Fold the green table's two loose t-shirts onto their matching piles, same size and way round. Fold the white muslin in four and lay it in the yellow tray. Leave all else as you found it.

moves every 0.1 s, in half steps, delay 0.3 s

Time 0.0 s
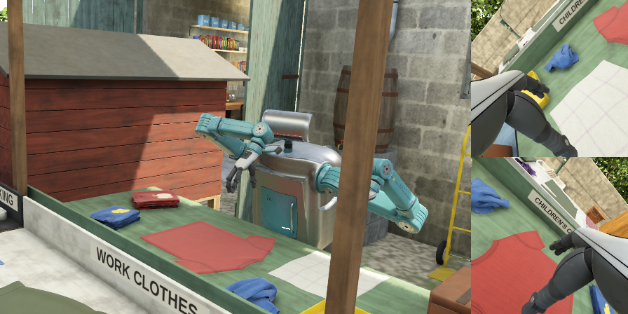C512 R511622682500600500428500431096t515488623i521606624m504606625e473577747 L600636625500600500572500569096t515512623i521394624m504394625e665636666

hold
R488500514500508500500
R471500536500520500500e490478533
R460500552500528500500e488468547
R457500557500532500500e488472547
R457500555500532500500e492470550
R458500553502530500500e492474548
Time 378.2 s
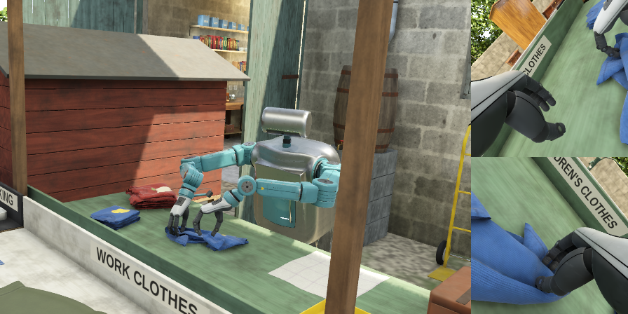C512 R451677702502600503448503415021t515529624i521565625m504566625e453632795 L480657656486599498598514515034t515478624i521429626m504429625e583618665

Rt501506498i500496499m500497499
Rt501507498i500494499m500496499
R502500500t501508497
R501500502t501510496i499491497m500496499
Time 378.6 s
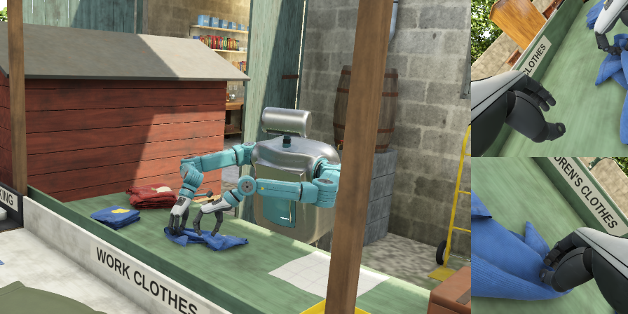C512 R451677703502600503448503415003t516542621i521558623m504561624e453632795 L480657656486599498598514515034t515478624i521429626m504429625e583618665

Rt501511496i499490497m500496499
Ri499491497
R502500500t502514495i500489496m501496499
Rt502515494i500487495m501496499
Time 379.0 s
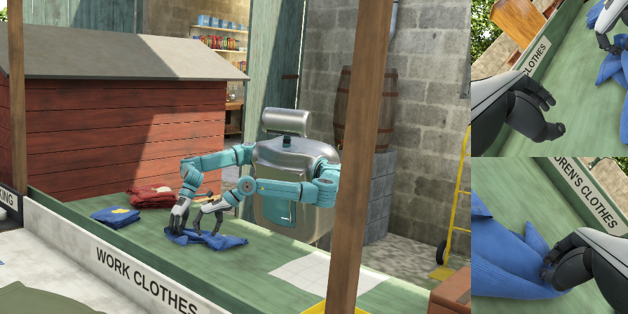C512 R452677703502600503448503415000t516542621i521558624m504558623e453633795 L480657656486599498598514515034t515478624i521429626m504429625e583618665

hold
Rt501516493i499486495m500495498
Rt501518492i498485494m500495498
R500500502t502519492i498484494m500495498
Rt502519491m500495498
Rt502519491i499483493
Rt502520491m500494498
hold
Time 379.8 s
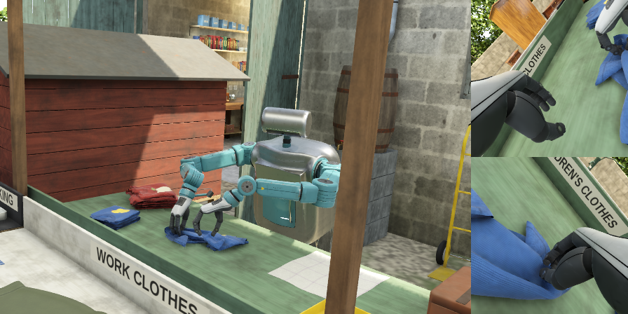C512 R452677703502600503448503415000t516543622i521558625m504555623e453633795 L480657656486599498598514515034t515478624i521429626m504429625e583618665

hold
Ri499482493
Rt502521490
Rm501494497
Ri499482492
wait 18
R500486500
R501472502
R501466504
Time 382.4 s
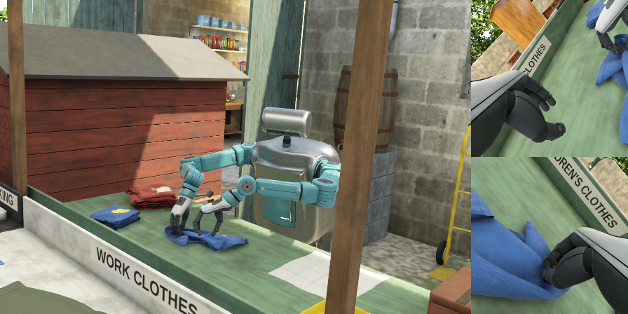C512 R452677703502600503448503415000t515543622i519557625m504554624e453633796 L480657656486599498598514515034t515478624i521429626m504429625e583618665

R501468506
R501470506
R500474508e495480505
R499480512
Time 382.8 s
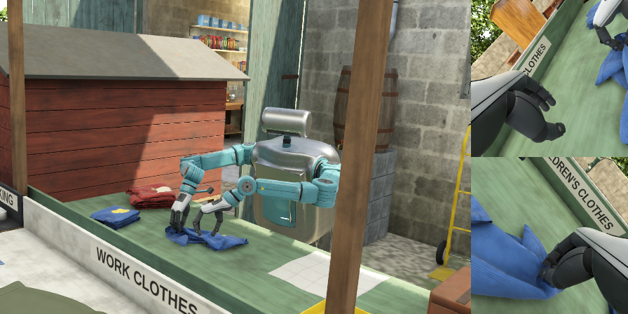C512 R452673704502600503448503415000t515543622i519557625m504554624e452631796 L480657656486599498598514515034t515478624i521429626m504429625e583618665

R501482515498500501500
R500482518
R499484522498500501500
R497484528498500501500
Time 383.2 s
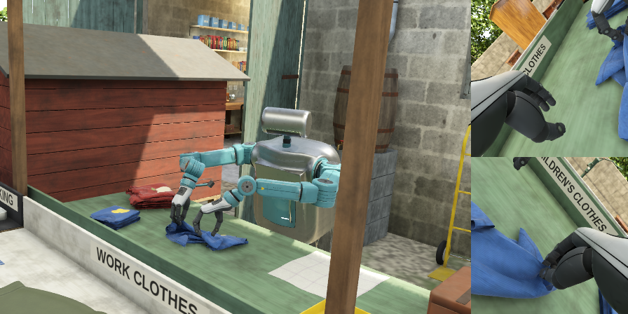C512 R452667706502600503448503415000t515543622i519557625m504554624e451627797 L480657656486599498598514515034t515478624i521429626m504429625e583618665

R496486534497500503500
R495488538497500503500
R494490540498500501500
R493490544496500501500
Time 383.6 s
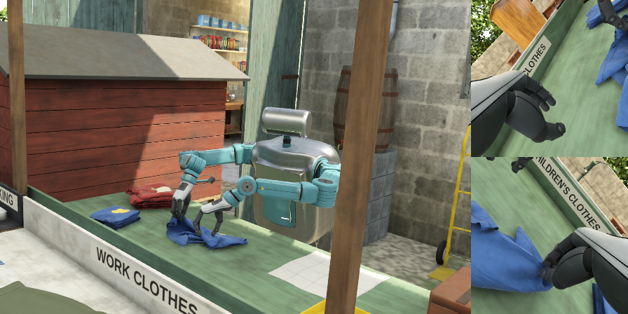C512 R452663711500600500448500415000t515543622i519557625m504554624e449626802 L480657656486599498598514515034t515478624i521429626m504429625e583618665

R493492546
R492494550498500501500
R492498548
R497500530
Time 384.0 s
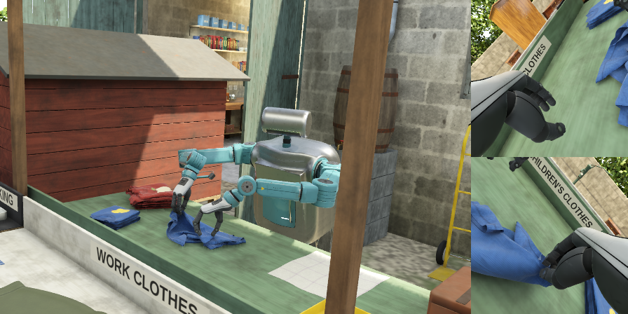C512 R450661719498600497448497415000t515543622i519557625m504554624e447626812 L480658656486599498598514515034t515478624i521429626m504429625e583618665

R500500510500500500500
hold
hold
hold
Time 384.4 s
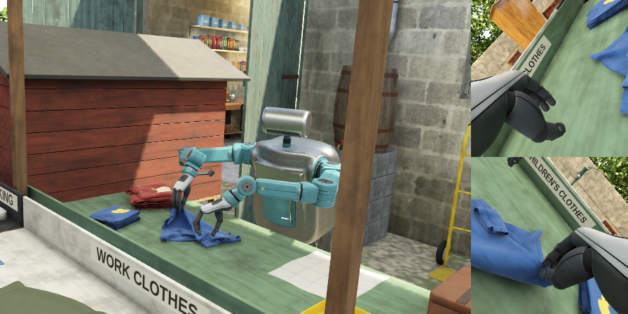C512 R449660728497600496448495415000t515543622i519557625m504554624e446626821 L480657656486599498598514515034t515478624i521429626m504429625e583618665

hold
hold
hold
hold
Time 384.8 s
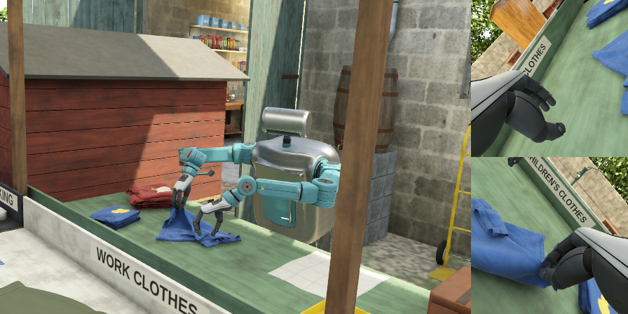C512 R449660728497600496448495415000t515543622i519557625m504554624e446626822 L480657656486599498598514515034t515478624i521429626m504429625e583618665

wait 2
R503500497498498500500 B500500498
R507500489 B501500495
R512500484500496500500 B502499492
R517500480 B503498490
R522500477500494500500 B503498487
R525500473500492500500e501494471 B503498484
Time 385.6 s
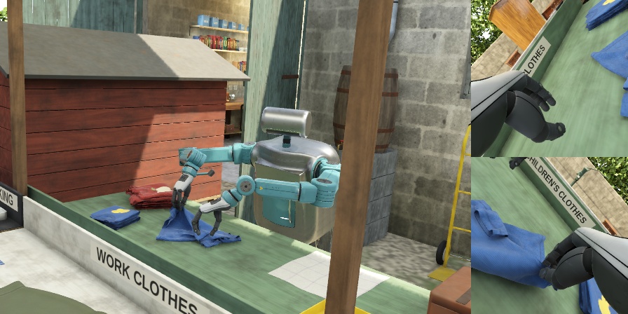C512 R449660728497600495448495415000t515543622i519557625m504554624e446626822 L478657657486599498598514514034t515478624i521429626m504429625e582618665

R529500468500492500500e502494467 B504498482
R531500465500492500500e505498464 B505497481
R534500463500492500500 B505497479
R536500462500492500500 B505497478
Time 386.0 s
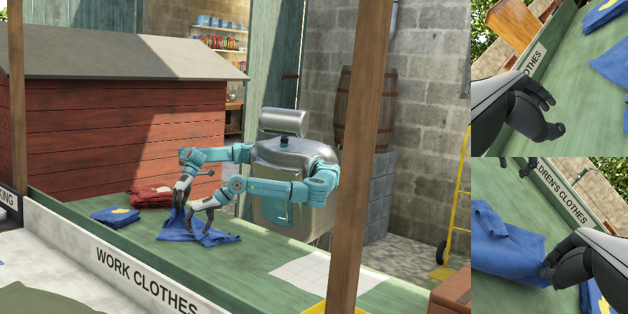C512 R449660728497600496449495414000t515543622i519557625m504554624e446626821 L471658661486599499598514510034t515478624i521429626m504429625e575618665

R536500462500490500500 B504497478
R537500460498490500500 B504497478
R536500462498490500500 B505497479
R534500463500492500500 B505497480
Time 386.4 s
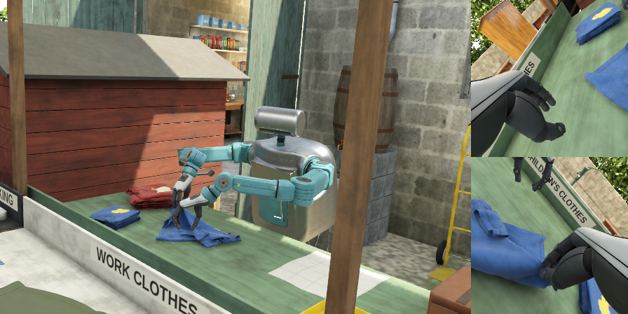C512 R449660728497600496448495415000t515543622i519557625m504554624e446626821 L459657668486599500599514503034t515478624i521429626m504429625e563618665

R529500466500492500500 B504497481
R528498470500492500500 B504498482
R525498473500494500500 B504498485
R520500476500496500500e504492476 B503498487
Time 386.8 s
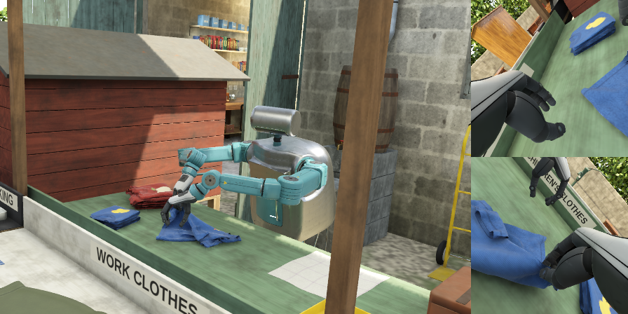C512 R450660728498600496449495414000t515543622i519557625m504554624e446627821 L448658676486599501599514497034t515478624i521429626m504429625e552618666

R517500482500496500500 B502499490
R513500489 B501499493
R508500492500498500500 B501499496
hold
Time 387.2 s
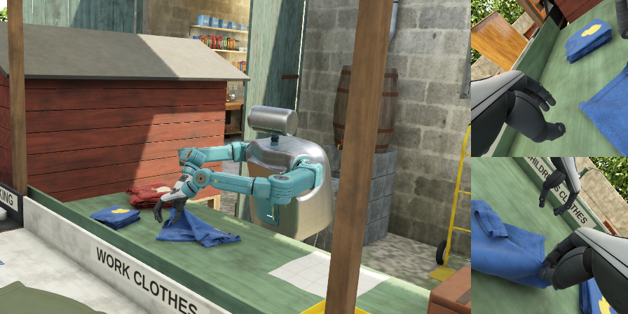C512 R449660728498600496448495415000t515543622i519557625m504554624e446626821 L441658682486599501599514493034t515478624i521429626m504429625e544618668

hold
hold
R500500500
hold
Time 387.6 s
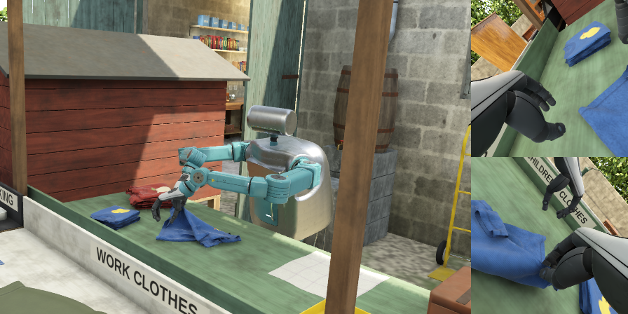C512 R449660728498600496449495414000t515543622i519557625m504554624e446626821 L439657684486599501599514491034t515478624i521429626m504429625e541618668

hold
L496502507500498498500
L492506515499494494500
L489508518498494491500
L490510516500494492500
L490514514500494492500
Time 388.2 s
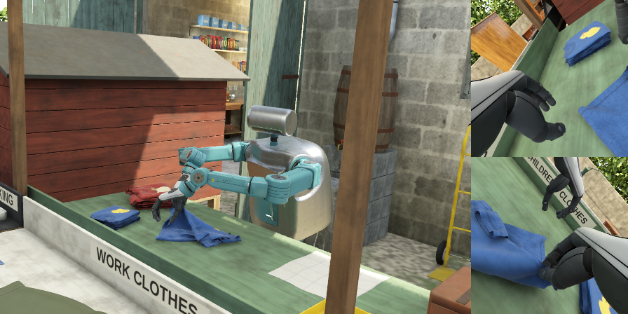C512 R450660728498600496449495414000t515543622i519557625m504554624e446626821 L439658684486599502599514492034t515478624i521429626m504429625e541618668

L490514514499494494500
L490516514499494494500
L493516513500494492500
L493518513500494492500
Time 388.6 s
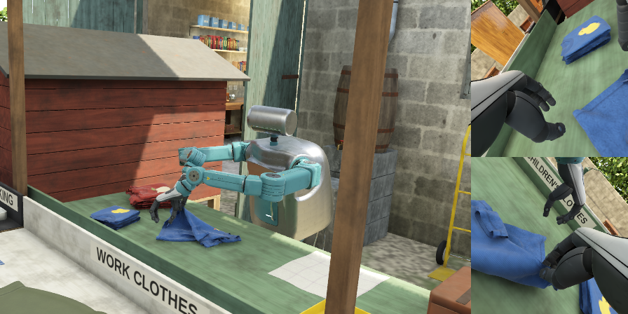C512 R450660728498600496449495414000t515543622i519557625m504554624e446626821 L437660688493600501600507497034t515478624i521429626m504429625e536617671

L491518510499494494500
L492522508499496494500
L494524509499498494500
L494528509499500494500
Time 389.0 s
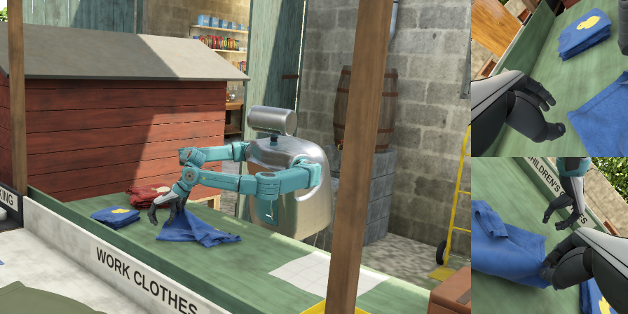C512 R450660728498600496449495414000t515543622i519557625m504554624e446626821 L436664691498600500600502501034t515478624i521429626m504429625e532618675

L494528509499500494500
L494530507501500494500
L494530507501500494500
L497520503
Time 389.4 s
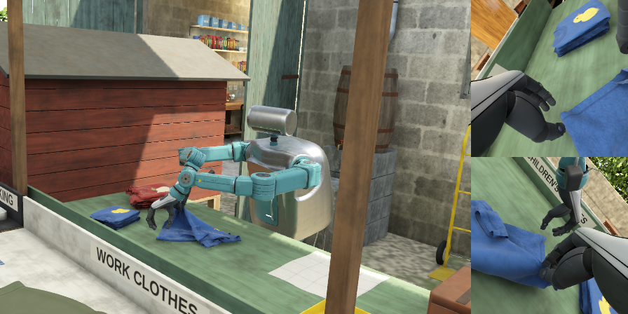C512 R450660728498600496449495414000t515543622i519557625m504554624e446626821 L434669693503600500600497503034t515478624i521429626m504429625e528619678

hold
L500500500
hold
hold
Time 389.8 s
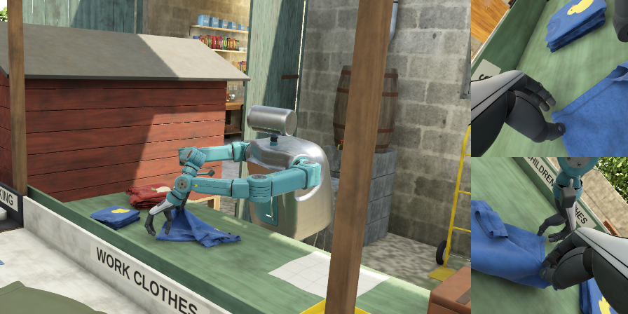C512 R450660728498600496449495414000t515543622i519557625m504554624e446626821 L434675694507600501600493503034t515478624i521429626m504429625e526622680

L500508500
L500514500
L500518500
L500516500
L500512500
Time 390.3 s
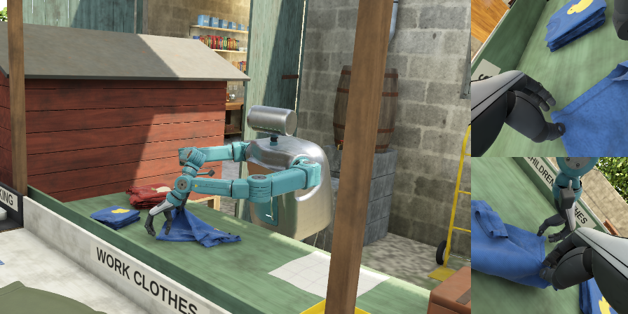C512 R450660728498600496449495414000t515543622i519557625m504554624e446626821 L434675694507600501600493503034t515478624i521429626m504429625e526622680

L500508500t500498500i500502499m500501500
Li500504499
L500504500499500498500t501494499i500507498m500502499
L502502500499500496500t501488498i500510498m500504499
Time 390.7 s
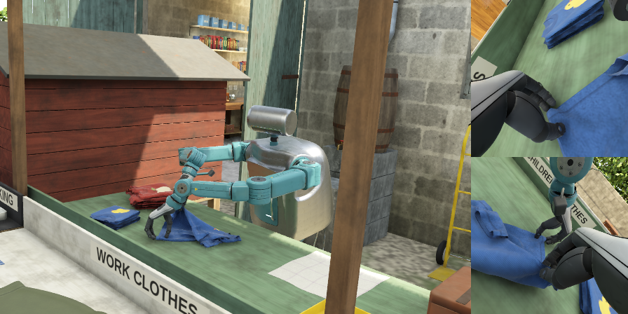C512 R450660728498600496449495414000t515543622i519557625m504554624e446626821 L434678694507600501600493503034t515478624i521429626m504429625e526624681

L502502500t502480495i500513497m500507498
L502502499500500498500t502478493i500514496m500508498
L504502499501500496500i500511497m500507498
Lt500493498i500506499
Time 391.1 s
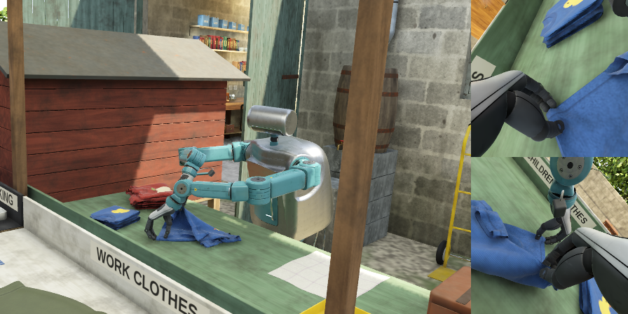C512 R450660728498600496449495414000t515543622i519557625m504554624e446626821 L434679694508600500600492503023t516472623i521436624m504431624e525624681

L504500501t500495499m500503500e496490499
L504500501499500498500t500496499e498490500
L504500499499500496500t500496499i499506499m500502501
L504502499t500497500i499505499
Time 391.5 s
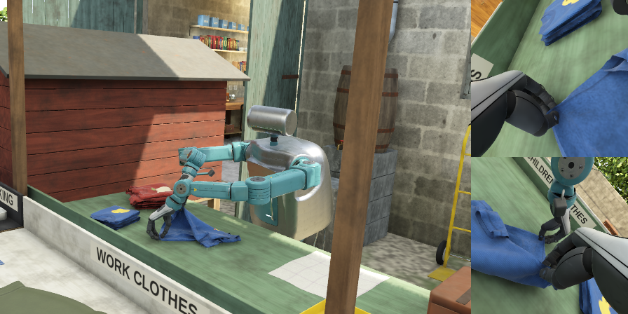C512 R450660728498600496449495414000t515543622i519557625m504554624e446626821 L434679694510599501599490503001t517458620i521444623m504440622e525624681

L504502501500500498500t500496499i499506498m500502500
L506502501501500496500t500495499i500506498m500502500
Lt500494498i500507498m500503500
L504502499501500496500t501492498i500508498
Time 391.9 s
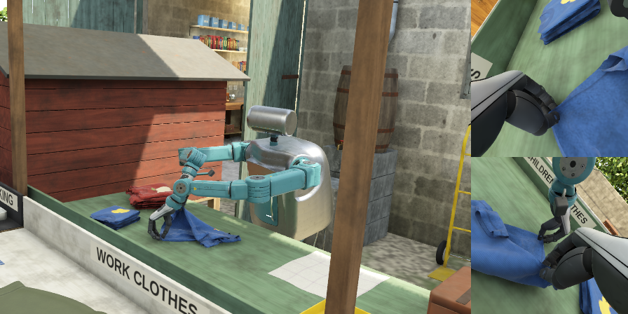C512 R450660728498600496449495414000t515543622i519557625m504554624e446626821 L435679694512599500599488503000t516459621i521444624m504442623e525623681

Lt501489496i499510496m500503499
L504502501t501487495i499512496m500504499
L504504501499500496500t502484493i499514494m501505498
Lt502482492i499516493
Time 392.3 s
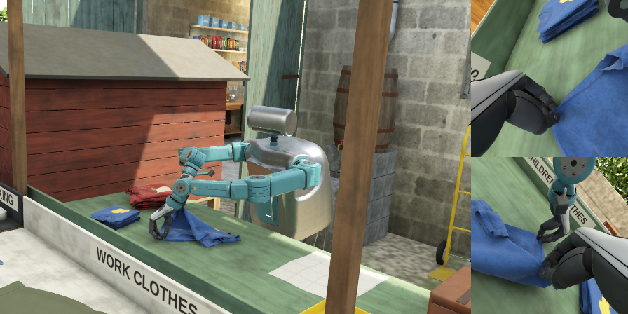C512 R450660728498600496449495414000t515543622i519557625m504554624e446626821 L436679694514599501599486503000t516458622i521445624m504444623e525623682

Lt502481492i499516493m500504498
L500504498500500498500
Li500517493m500504498
Lt503481491
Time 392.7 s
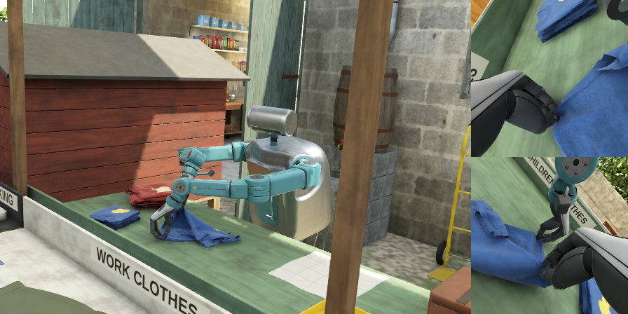C512 R450660728498600496449495414000t515543622i519557625m504554624e446626821 L437679694516599501599484503000t516458622i520445625m505447623e524622682

Lm501505498
Lt503480491
hold
Li501518492
hold
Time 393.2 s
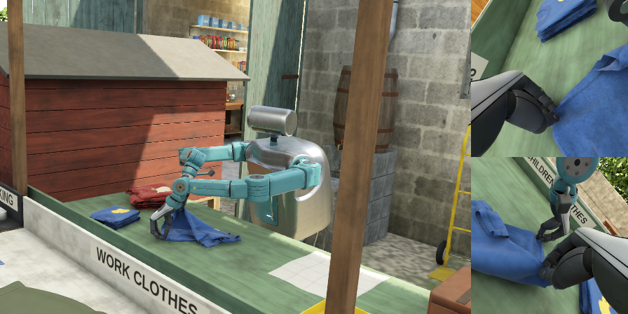C512 R450660728498600496449495414000t515543622i519557625m504554624e446626821 L437679694517599501598483503000t515458622i519445625m505447623e524622682

L502502499
R500500502 L505490495500498502500
R499498504 L510476494499496506500
R499494504 L514464495498496508500
R501492504 L517462496499496506500
R501490504 L518460494501496506500
R501490504 L518458492501496506500
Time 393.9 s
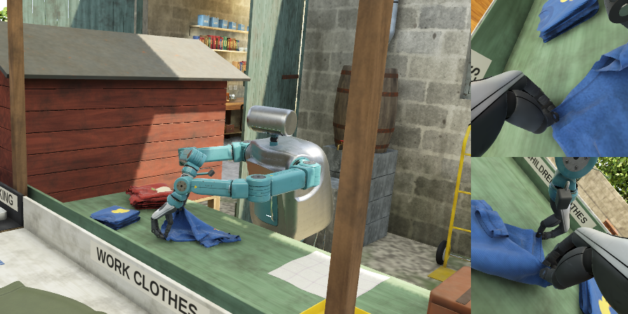C512 R449660728498600496449495414000t515543622i519557625m504554624e446626821 L438677693515599501599485505000t514458622i517445625m505448623e526621680

R501488502 L522458493501496506500
R501488502 L522456495501494506500
R502484500500500502500 L524454494499494506500e530472481
R502480500498500501500 L529452493499494506500
